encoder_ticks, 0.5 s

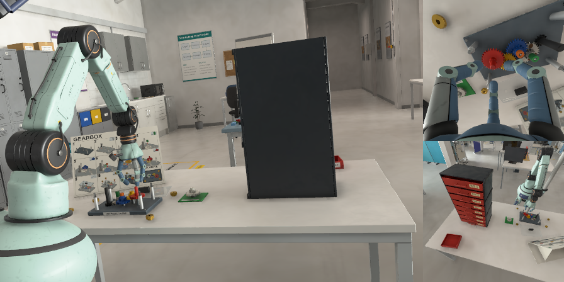R joints -23 24 111 -7 36 -38, 398 180 114, 0 0 -100, 40 92 0, 44, tips 0 -30 146, 26 15 146, -26 15 146. Torso joints 205. Base. Camera -524 -1008 472, 75 64 -16, 63 -77 -12
1785,2317,3308,1969,2461,1617,44,0,-30,146,26,15,146,-26,15,146,205,0,0,2048

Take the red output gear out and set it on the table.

1787,2356,3307,1959,2428,1622,28,0,-21,146,19,10,147,-19,11,146,205,0,0,2048
